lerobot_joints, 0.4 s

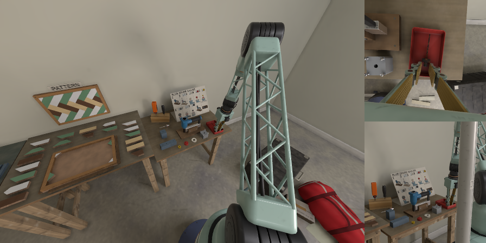R joints 30 56 101 15 17 -47, 758 -398 37, 14 1 -99, 4 -100 0, 28. Torso joints 150. Base. Head -18 41. Camera 60 184 867, 72 -23 -66, -30 -95 0
{"j1.pos": 30.5, "j2.pos": 55.8, "j3.pos": 100.8, "j4.pos": 15.2, "j5.pos": 17.2, "j6.pos": -47.0, "grip.pos": 16, "t1.pos": 149.8, "forward.pos": 0.0, "left.pos": 0.0, "turn_left.pos": 0.0, "pan.pos": -17.7, "tilt.pos": 41.2}

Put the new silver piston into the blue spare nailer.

{"j1.pos": 30.4, "j2.pos": 55.1, "j3.pos": 101.1, "j4.pos": 14.9, "j5.pos": 17.7, "j6.pos": -46.8, "grip.pos": 16, "t1.pos": 149.8, "forward.pos": 0.0, "left.pos": 0.1, "turn_left.pos": 0.0, "pan.pos": -17.8, "tilt.pos": 41.2}
